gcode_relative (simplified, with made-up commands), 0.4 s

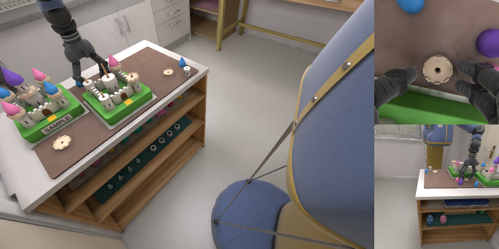R 935 -82 852, 0 0 -100, -9 -100 0, 53, tips 0 -39 177, 15 37 178, -15 37 178. Camera 250 279 1305, 32 -52 -79, -89 -45 -6

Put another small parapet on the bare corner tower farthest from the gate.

G91 G1 X0.1 Y0.2 Z-16.2 A0.0 B0.0 C0.0 S53.9
